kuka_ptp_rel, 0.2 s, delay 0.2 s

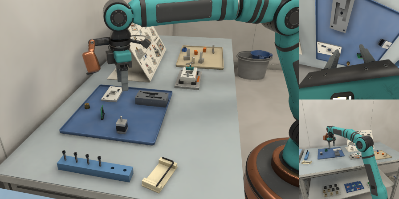R joints -37 21 70 0 88 -7, 711 483 99, 0 -1 -100, -69 72 -1, 62. Camera 254 1189 495, 39 -78 -48, -90 -44 -2

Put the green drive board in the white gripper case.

PTP_REL {A1 -0.63, A2 1.67, A3 -1.31, A4 0.10, A5 -0.59, A6 4.06}
